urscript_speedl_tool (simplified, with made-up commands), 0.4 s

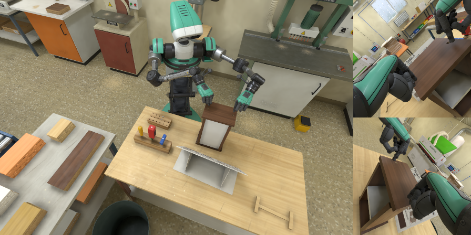R 226 841 746, 16 95 -26, 50 -31 -81, 0, tips 21 44 81, 17 48 125, 6 44 74, -10 40 66, -22 39 60. L 382 839 694, -20 95 -23, 60 31 74, 0, tips 21 -44 81, 17 -48 124, 6 -44 74, -10 -40 66, -22 -39 60. Base. Camera 1209, 2 80 60, 100 -3 0

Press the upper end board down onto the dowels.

right: speedl(in_tool([-0.001, -0.012, 0.053, 0.00, 0.00, 0.00]), a=5)
right: rq_move(255)
right: set_thumb([0.000, 0.000, 0.000])
right: set_index([0.000, 0.000, 0.000])
right: set_middle([0.000, 0.000, 0.000])
right: set_ring([0.000, 0.000, 0.000])
right: set_little([0.000, 0.000, 0.000])
left: speedl(in_tool([-0.008, 0.015, 0.055, 0.00, 0.00, 0.00]), a=5)
left: rq_move(255)
left: set_thumb([0.000, 0.000, 0.000])
left: set_index([0.000, 0.000, 0.000])
left: set_middle([0.000, 0.000, 0.000])
left: set_ring([0.000, 0.000, 0.000])
left: set_little([0.000, 0.000, 0.000])
set_base([0.000, 0.000, 0.000])
